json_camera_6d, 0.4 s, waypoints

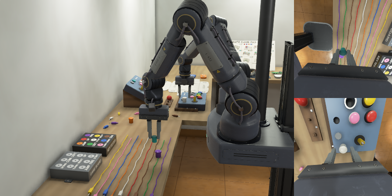R 229 -14 2032, 1 96 28, 98 4 -20, 46. L 29 148 1315, 2 96 28, -98 -4 19, 22. Base. Camera 640, -2 -96 -28
{"right": {"position": [0.229, -0.014, 2.032], "rotation": [0.199, -0.274, 0.941, 0.980, 0.041, -0.195], "gripper": 0.046}, "left": {"position": [0.029, 0.148, 1.315], "rotation": [-0.189, 0.280, -0.941, -0.982, -0.035, 0.186], "gripper": 0.022}, "base": [0.000, 0.000, 0.000]}

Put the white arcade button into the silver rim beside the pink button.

{"right": {"position": [0.229, -0.006, 2.034], "rotation": [0.198, -0.273, 0.941, 0.980, 0.040, -0.195], "gripper": 0.046}, "left": {"position": [0.029, 0.148, 1.315], "rotation": [-0.189, 0.280, -0.941, -0.982, -0.035, 0.186], "gripper": 0.000}, "base": [0.000, 0.000, 0.000]}
